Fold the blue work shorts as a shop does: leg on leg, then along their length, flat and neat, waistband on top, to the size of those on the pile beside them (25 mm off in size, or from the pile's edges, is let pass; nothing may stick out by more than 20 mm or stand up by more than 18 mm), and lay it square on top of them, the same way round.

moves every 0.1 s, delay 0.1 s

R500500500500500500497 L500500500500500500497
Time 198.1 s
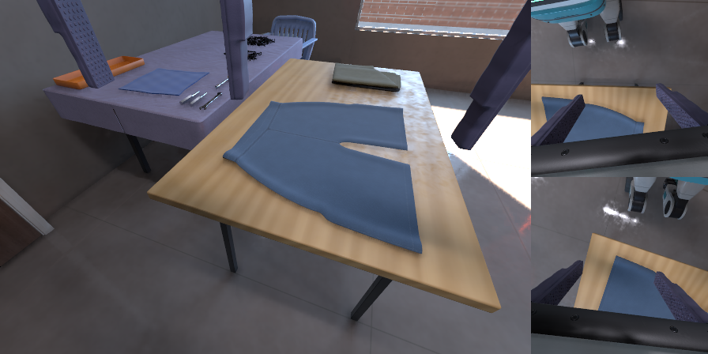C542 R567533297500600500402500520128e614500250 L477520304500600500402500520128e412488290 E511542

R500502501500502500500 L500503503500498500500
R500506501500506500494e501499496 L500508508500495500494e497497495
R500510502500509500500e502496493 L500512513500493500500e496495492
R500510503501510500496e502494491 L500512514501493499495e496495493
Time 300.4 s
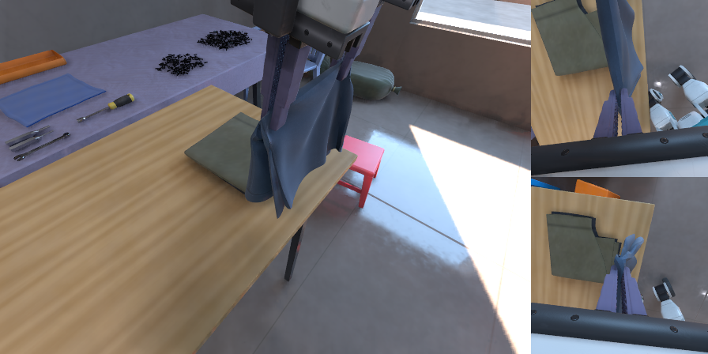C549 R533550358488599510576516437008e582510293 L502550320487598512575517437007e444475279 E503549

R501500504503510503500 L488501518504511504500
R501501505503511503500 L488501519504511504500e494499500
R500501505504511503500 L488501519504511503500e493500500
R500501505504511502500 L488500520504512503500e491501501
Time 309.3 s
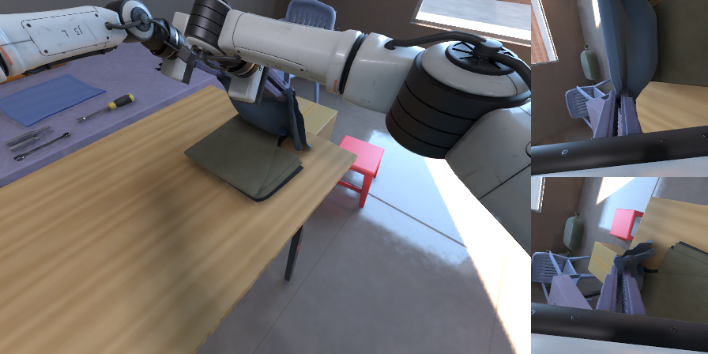C549 R510573381543570557472570435008e542529299 L472573410547563562462578450007e408525301 E503549

R493504489496501503500e500504499 L492502490497500503500
R493503490497501502500e498502499 L493503490497500503500
R493503491497500502500e498504500 L493503491497500503500
R493502492497500502500 L493502492497500502500
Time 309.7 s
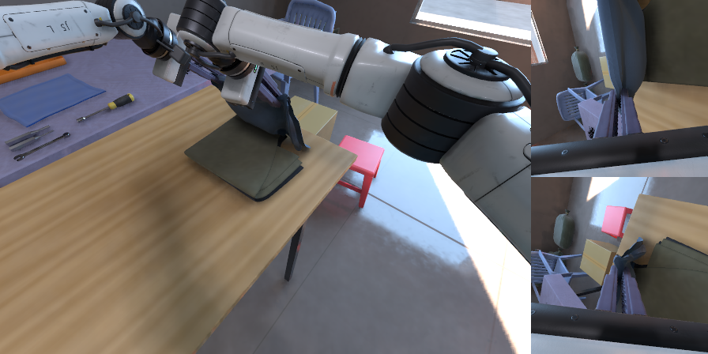C549 R507574377541574553469566432008e542530299 L469575406545567559459574447007e405522299 E503549

R495502493498500502500 L495502493497500502500
R497501496499500501500 L497501496
hold
hold
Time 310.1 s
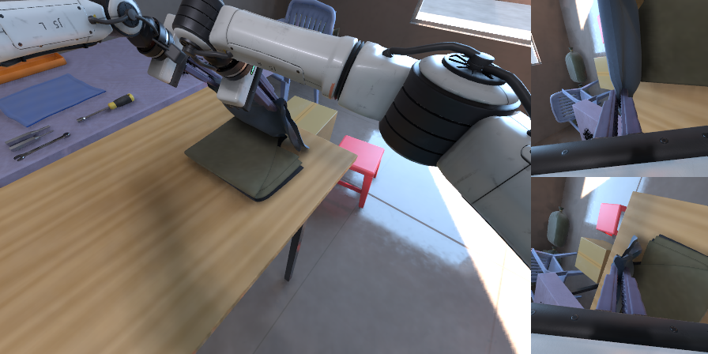C549 R505576374539577551468563430008e541531299 L466575403543570556457571444007e404521298 E503549

hold
R500499499
hold
R500499499 L499500499
R497501496498500501500 L497501496499500501500
R495502493497500502500 L494501494498500502500
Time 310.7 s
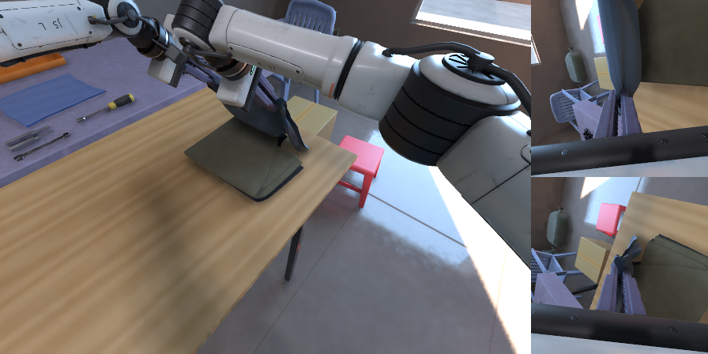C549 R505576373539577551468563429008e541531299 L466576403543571556457571444007e404521298 E503549

R494503491496499502500 L493502492497500503500
R493504490495499502500 L493504490497500503500
R492506489495499503500 L492506489497500503500
R491507488494499504500 L491507488496500503500
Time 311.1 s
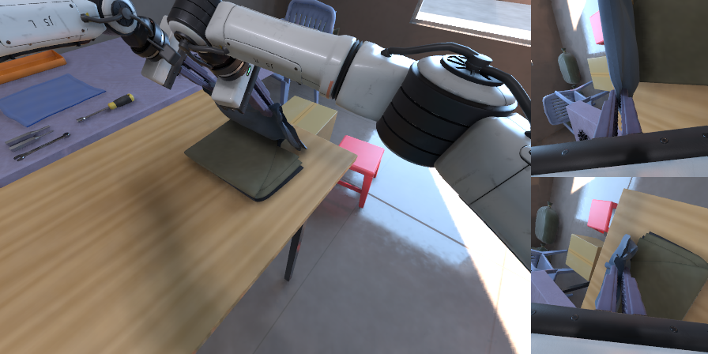C549 R502577370535581546467557425008e541532299 L463577399540574553454567441007e402520297 E503549

R492507488494499504500 L491507488496500503500
R491508488494499503500 L491508488496500503500
R491509488494499503500 L490510488495500503500
R491511487494499504500 L490511488495500504500
